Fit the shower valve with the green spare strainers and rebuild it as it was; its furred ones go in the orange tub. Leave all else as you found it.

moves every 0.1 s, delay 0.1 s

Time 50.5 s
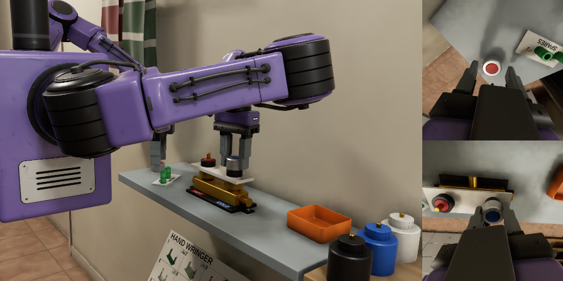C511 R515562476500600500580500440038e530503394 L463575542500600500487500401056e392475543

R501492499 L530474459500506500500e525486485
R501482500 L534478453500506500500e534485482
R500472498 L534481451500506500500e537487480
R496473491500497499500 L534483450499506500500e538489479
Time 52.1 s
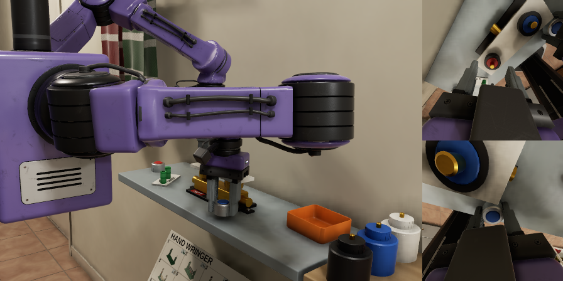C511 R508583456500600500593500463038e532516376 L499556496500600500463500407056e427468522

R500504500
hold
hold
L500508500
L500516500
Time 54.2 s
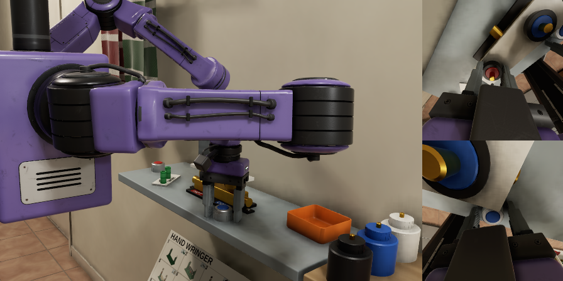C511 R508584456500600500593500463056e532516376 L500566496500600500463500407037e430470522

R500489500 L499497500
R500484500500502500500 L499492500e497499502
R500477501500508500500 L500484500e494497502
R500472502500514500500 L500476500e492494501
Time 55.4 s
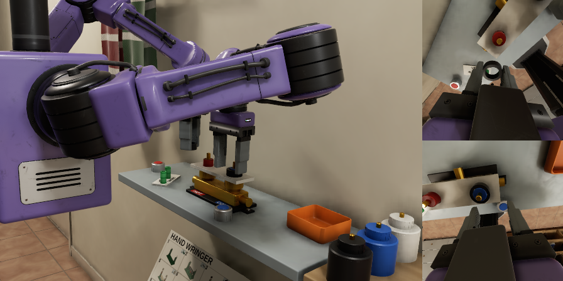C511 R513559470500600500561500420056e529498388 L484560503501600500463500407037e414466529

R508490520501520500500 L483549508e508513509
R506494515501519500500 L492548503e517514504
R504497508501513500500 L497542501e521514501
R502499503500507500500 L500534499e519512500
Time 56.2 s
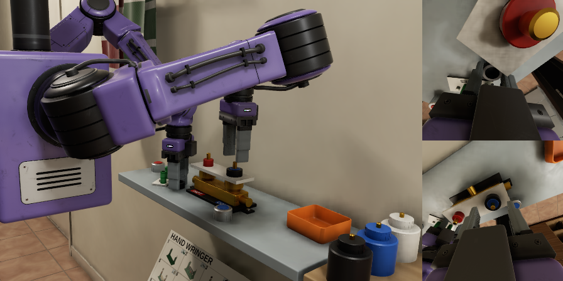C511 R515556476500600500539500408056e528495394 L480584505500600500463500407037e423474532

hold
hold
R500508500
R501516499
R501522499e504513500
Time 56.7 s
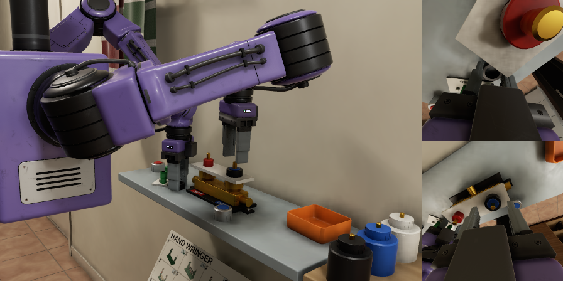C511 R515559476500600500539500408056e528496394 L480584505500600500463500407037e423474532

R501521500e504513500
R500517500e503511501
R500511500
R499506500
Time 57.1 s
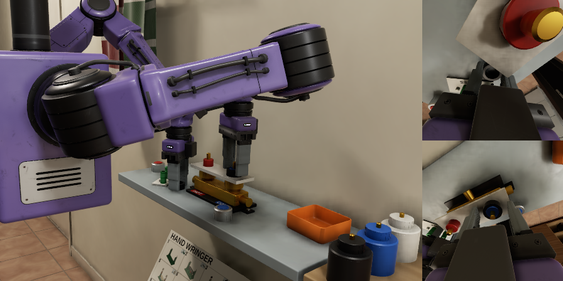C511 R515565476500600500539500408056e529500394 L480584505500600500463500407037e423474532

L500501500500500500519
hold
R500500500
hold
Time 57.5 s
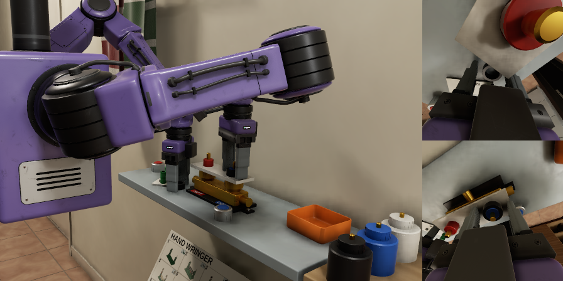C511 R515566476500600500539500408056e529500394 L480585505500600500463500407056e423474532

R500500500500500500460
R500500500500500500460
R500500500500500500460
R500500500500500500490
R500500500500500500490 L500499500
R500500500500500500490 L500496500
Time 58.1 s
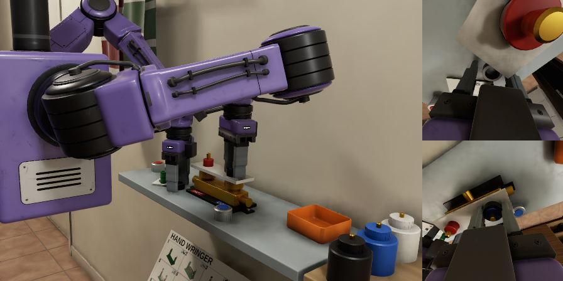C511 R515566476500600500539500408036e529500394 L480585505500600500463500407056e423474532

R500499500 L500491500500501500500
R500496500 L499482500500505500500
R500491500 L500474499500509500509
R500483500 L503463497500513500500
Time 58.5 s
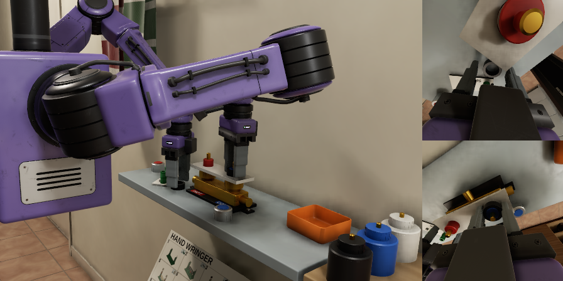C511 R515565476500600500539500408036e529499394 L480579505500600500458500409058e420472532

R500474499 L508455494500514500500e484492501
R500463498e495484496 L517451487500514500500e494492496
R501459494e495483492 L527453479500514500500e507494489
R504477478e499491477 L538462471500514500500e524497481
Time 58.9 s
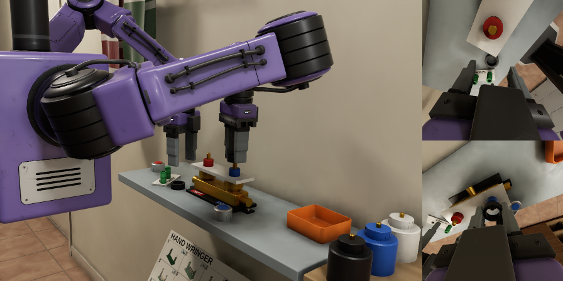C511 R515553476500600500539500408036e527494393 L485563501501600500443500418065e417469531

R509503460e503504460 L545473466500514500500e535502477
R512525448500500500500e505516449 L546485466500514500500e539508476
R512534446e503522447 L542493468500514500500e537512478
R510539448e500525450 L531500476500514500500e529513484
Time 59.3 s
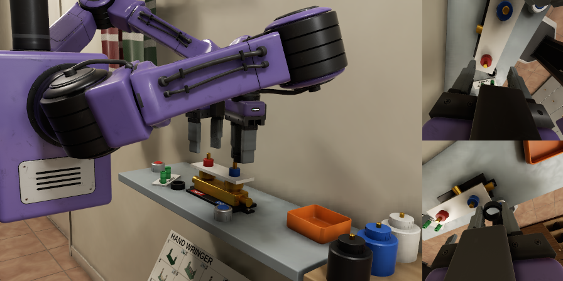C511 R519558460500600501539501408036e529498377 L501555490500600500429500429065e430471523

R509540452e497526453 L521504484500513499500e521512490
R507543459e496527462 L511504492500509499500
R506544468
R504541480
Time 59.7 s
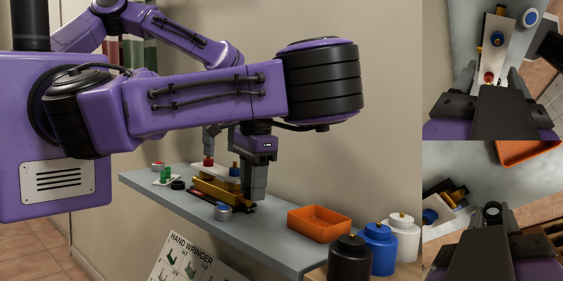C511 R523573445500600500539500408036e529507362 L507556486500600500421500439065e436474520

R502536491
R500527498
R500518501
hold
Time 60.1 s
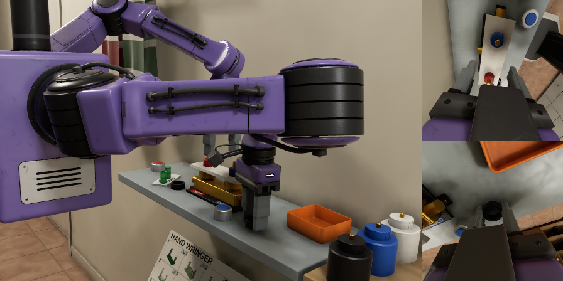C511 R523584443500600500539500408036e529511361 L507556486500600500421500439065e435474521

R500503500
hold
hold
L500510501
L500520501
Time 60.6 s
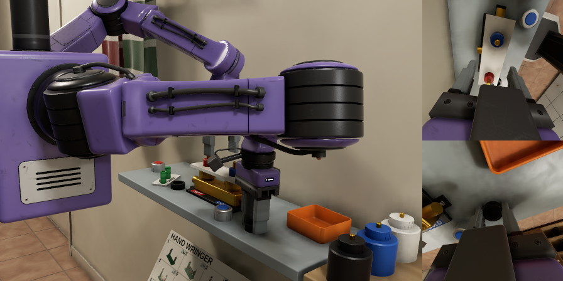C511 R524585443500600500539500408036e529511361 L507556486500600500421500438065e436474521

L500527500
L500527500
L500521500
L500515500
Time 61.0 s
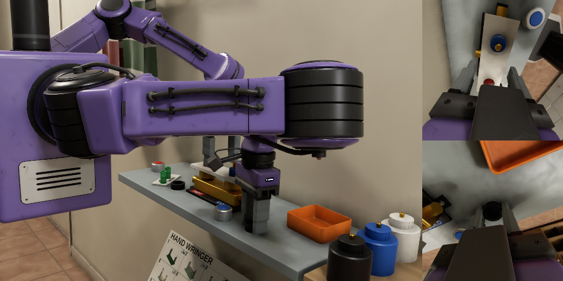C511 R524585443500600500539500408036e529511361 L507565486500600500421500438065e438477521

hold
L500503500
hold
L500500500500500500460
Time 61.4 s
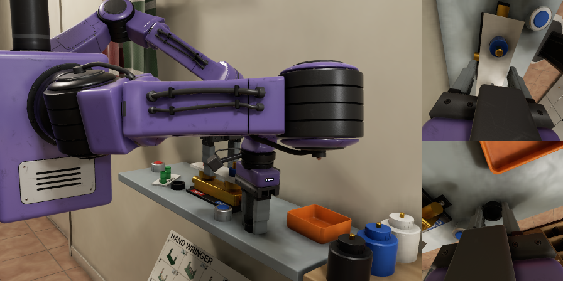C511 R524585443500600500539500408036e529511361 L507568486500600500421500438065e439478521

L500500500500500500460
L500500500500500500460
L500500500500500500490
R500501500500500500520 L500500500500500500490
L500500500500500500490
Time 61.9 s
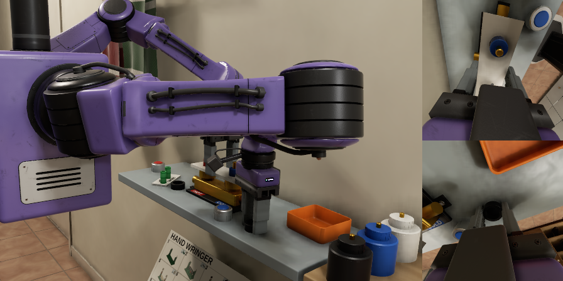C511 R524585443500600500539500408036e529511361 L507568486500600500421500438055e439478521

hold
hold
L500499500
L500496500
R500499500 L500492500
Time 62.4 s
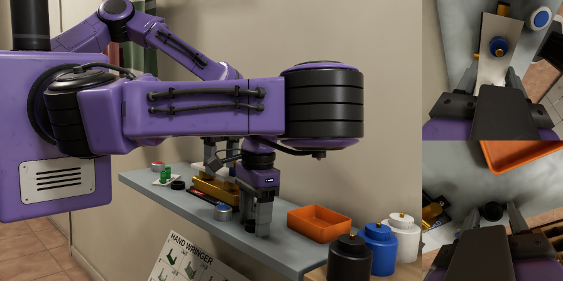C511 R524585443500600500539500408056e529512361 L507568486500600500421500438055e439478521

R500496500 L500483500e495496502
R499491500500501500500 L500475500
R499482501500508500500 L500465500
R499474504500515500500e499489501 L499459503
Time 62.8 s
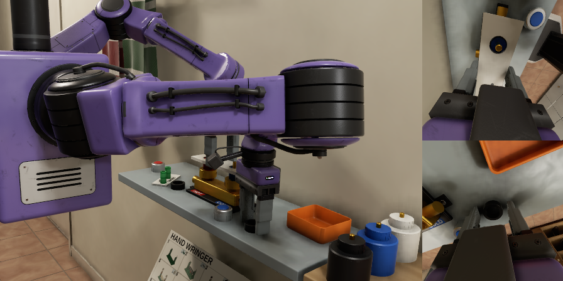C511 R524582443500600500537500407056e529510360 L507560486500600500421500438055e436475521

R497466512500521500500e501484510 L494465518
R495461523500523500500 L489477536
R493458536500523500500 L485492551e474502529
R491458545500523500500 L483502558e473508532
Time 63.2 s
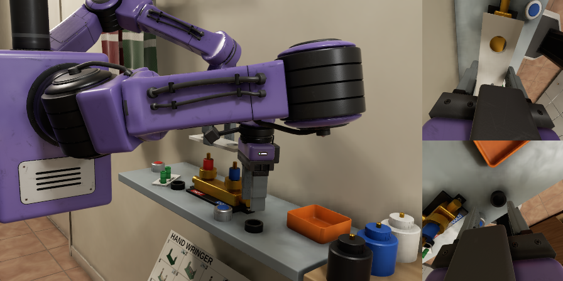C511 R522569449500600500510500401056e529503366 L504550496501600500421501438055e428472526

R489460550500523500500 L483510558
R489463551500523500500 L483515555
R489472549500523500500e493474550 L484521552
R490483545500523500500e492482546 L485527550
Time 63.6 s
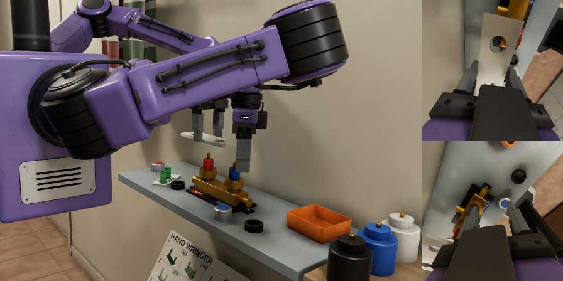C511 R517555467500600500482500402056e527491384 L497555516501600500421500439055e419476536

R493497533500522500500e494491534 L487534546
R496507521501521500500e496496521 L489540539
R499509508501515500500 L492546526
L495547514
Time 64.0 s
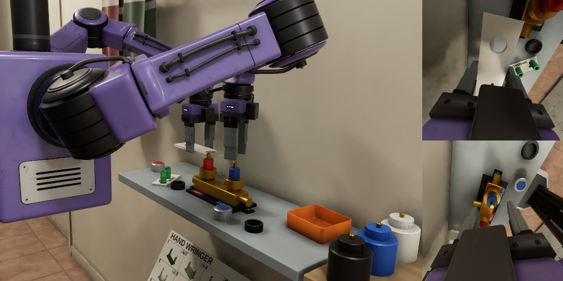C511 R515556477500600499457500410056e525489394 L492569531500600500421500438055e415484543

L498542505e509519507
L500535502
R500501500 L500525501
L500517500
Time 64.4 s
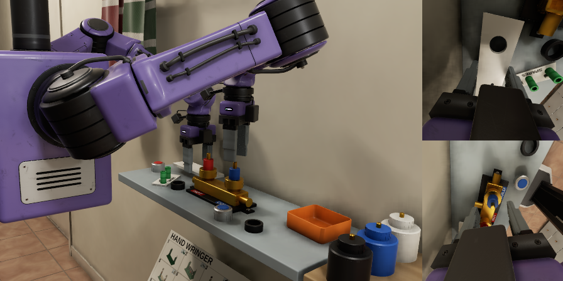C511 R515556476500600500456500410056e525489394 L492583532500600500421500438055e418490545

R500500500
hold
hold
hold
R499508500
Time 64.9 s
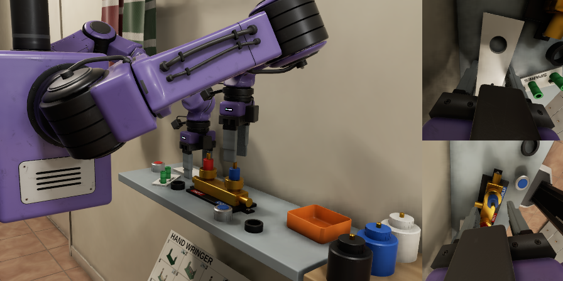C511 R515556476500600500456500410056e525489394 L492585532500600500421500438055e419490545

R499516499 L500500500
R499527499e505513503
R499531500e506516503
R500530500e505516504
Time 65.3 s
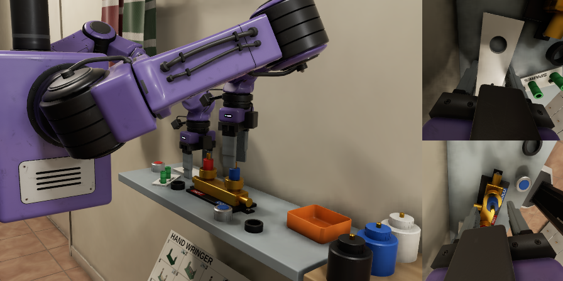C511 R515563476500600500456500410056e526492395 L492585532500600500421500438055e419490545

R500526500e504513503
R500518500
R500512500
hold
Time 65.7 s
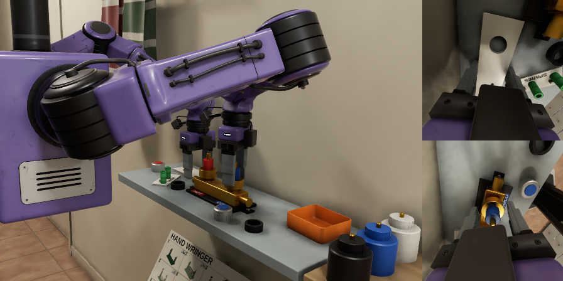C511 R515571476500600500456500410056e527496396 L492585532500600500421500438055e419490545

hold
hold
R500500500500500500460
R500500500500500500460
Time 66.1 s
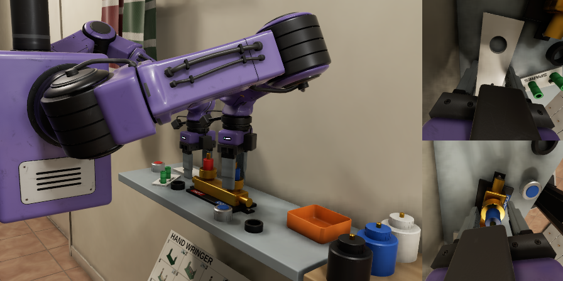C511 R515572476500600500456500410053e527496396 L492585532500600500421500438055e419490545

R500500500500500500460
R500500500500500500490
R500500500500496500490
R500500500500477500490e503508498
R500500500500454500500
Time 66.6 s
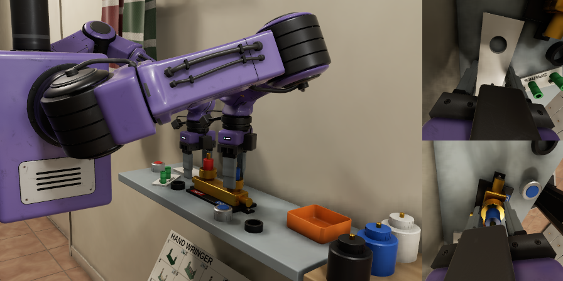C511 R515572476500600500458500409043e528497396 L492585532500600500421500438055e419490545

R500500500500438500500e506520496
R500500500500433500500e506523496
R500500500500433500500
R500500500500433500500e505523497
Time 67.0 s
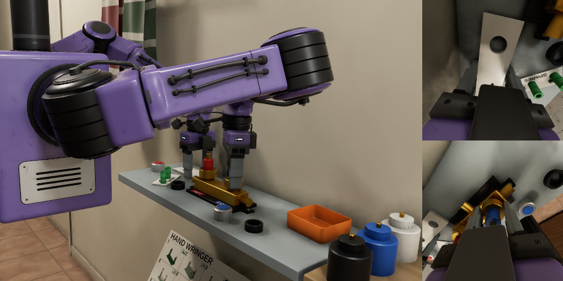C511 R515572476500600500529500404043e530504395 L492585532500600500421500438055e418490545

R500500500500433500500
R500500500500433500500e504524497
R500500500500433500500
R500500500500433500500e502523498
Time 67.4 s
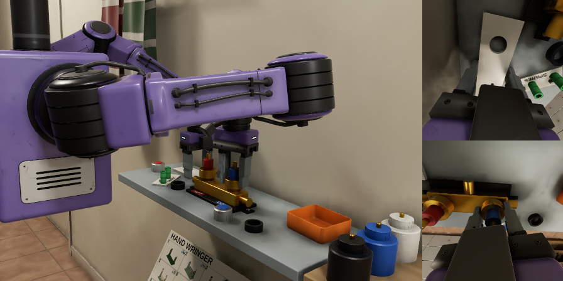C511 R515572476500600500590500457043e531512394 L492585532500600500421500438055e419490545

R499500500500433500500
R499500500500433500500e501521500
R499500500500433500500
R499500500500433500500e499522502
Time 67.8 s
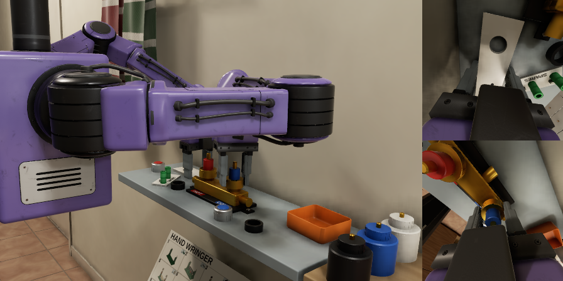C511 R515572476500600500593500538043e531519394 L492585532500600500421500438055e418491545

R499500500500433500500
R499500500500433500500e498523503
R499500500500432500500
R499500500500432500500e497523504 L499500500500500500510
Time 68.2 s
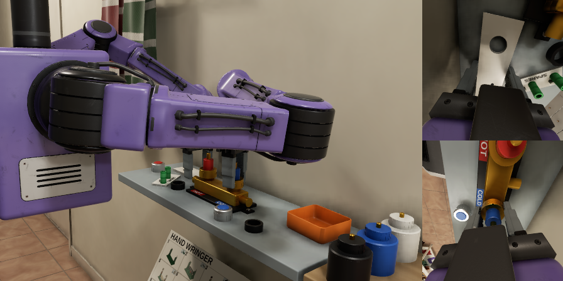C511 R515572476500600500534500594043e531526394 L492585532500600500421500438055e419490545

R499500500500433500500
R499500500500433500500e496521503
R499500500500433500500e495521504
R499500500500433500500
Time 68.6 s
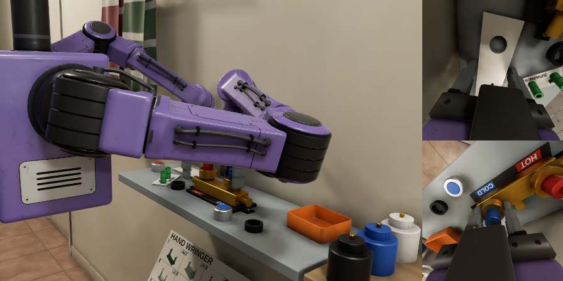C511 R515572476500600500453500588043e530534395 L492585532500600500421500438065e418490545

R499500500500433500500e494521504 L500496500
R499500500500433500500 L500493500
R499500500500433500500 L500487497
R499500500500433500500e498506502 L500484494500500500490
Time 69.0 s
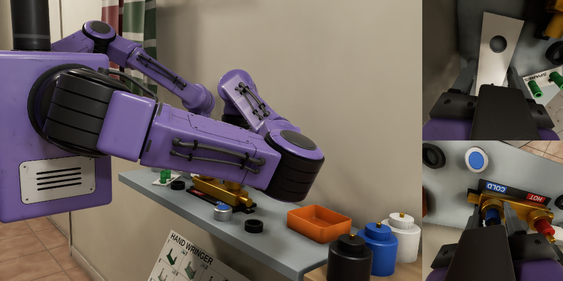C511 R515572476500600500403500525043e527540397 L492583532500600500421500438065e418489545

R499500500500433500500 L501489489
R500500500500436500500 L502497486
R500500500500456500500 L502502488
R500500500500478500500 L501501493
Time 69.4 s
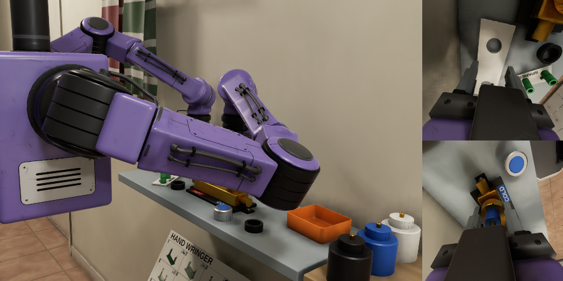C511 R515572476500600500415500447043e526543397 L492580528500600500421500438055e419488543

hold
hold
hold
hold
hold
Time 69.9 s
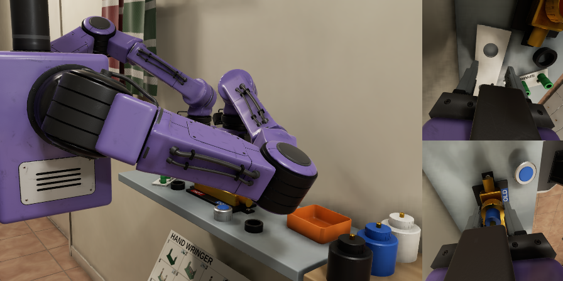C511 R515572476500600500421500439043e526543397 L492580527500600500421500438055e419487543

R500500500500523500512e502495499
R500500500500546500500
R500500500500563500500e507480495
R500499500500566500500e507478495
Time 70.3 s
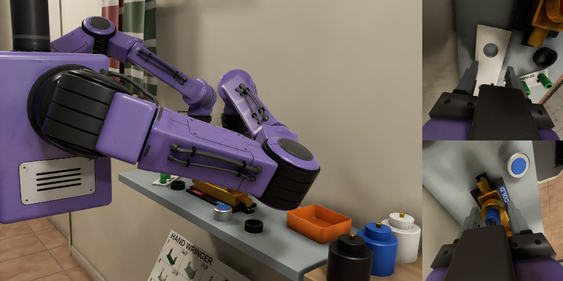C511 R515572476500600500402500478055e528539397 L493580527500600500421500438055e419487543

R500499499500567500500
R499500499500567500500e506478495
R500500500500567500500e505479496
R500500500500567500500e504481497
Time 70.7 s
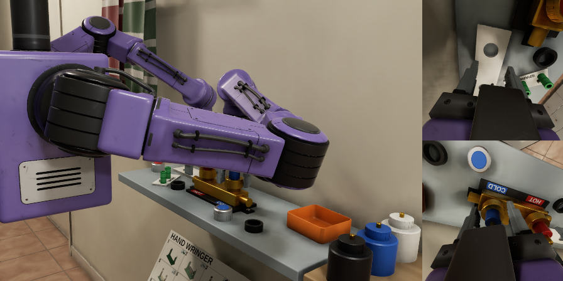C511 R515572476500600500418500558055e530531395 L492581527500600500421500438055e419487543

R500499500500567500500e503481498
R500499500500567500500
R500499500500567500500e502481498
R500500500500567500500
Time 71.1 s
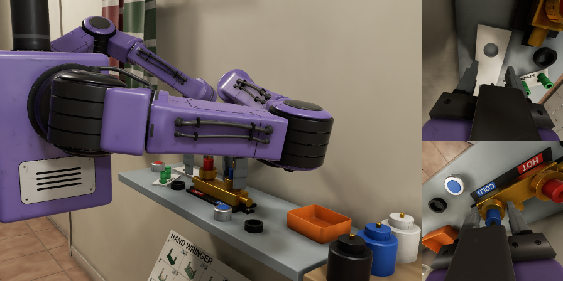C511 R515572476500600500488500599055e531524394 L492580527500600500421500438055e419487543

R500500500500567500500e501481500
R500499500500567500500
R500499500500567500500e500480499
R500499500500567500500
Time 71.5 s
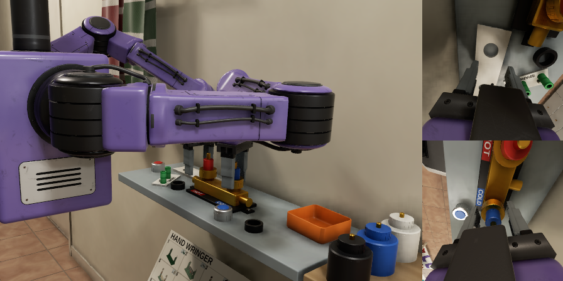C511 R515572476500600500565500576055e531516394 L493581527500600500421500438055e419487543

R499500500500567500500e499482500
R500500500500567500500
R500500500500567500500e498482500
R500500500500567500500
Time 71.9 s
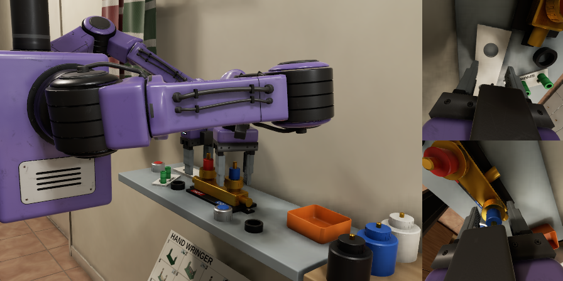C511 R515572476500600500600500503055e531509394 L493581527500600500421500438055e419487543

R500500500500567500500e497482501
R500499500500567500500
R500499500501567500500e495479502
R500499500501567500500e494478503
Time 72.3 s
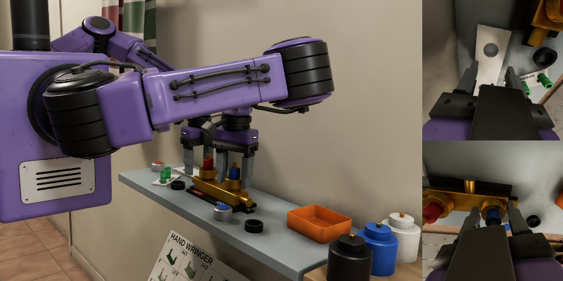C511 R515572476500600500569500428055e529501395 L493580527500600500421500438055e419487543

R500500500500567500500e494480503
R500500500500566500500
R500500500500566500500e492479505
R500499500500559500500
